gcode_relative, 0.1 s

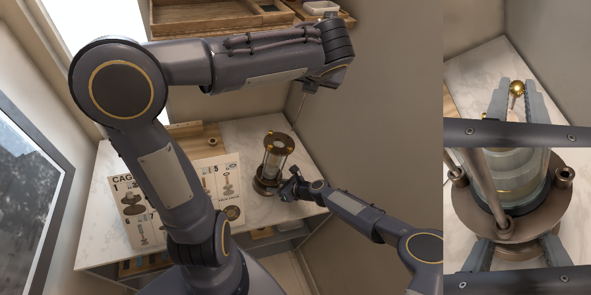R 454 288 767, -8 71 -70, 99 11 0, 50. L 493 318 1231, 62 36 -69, 51 -86 0, 17. Base. Head 54 50. Camera 17 63 1541, 38 52 -77, 81 -59 0

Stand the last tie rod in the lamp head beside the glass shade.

T2 G91 G1 X-1.0 Y1.4 Z-5.3 A-0.5 B0.7 C0.0 S14.9
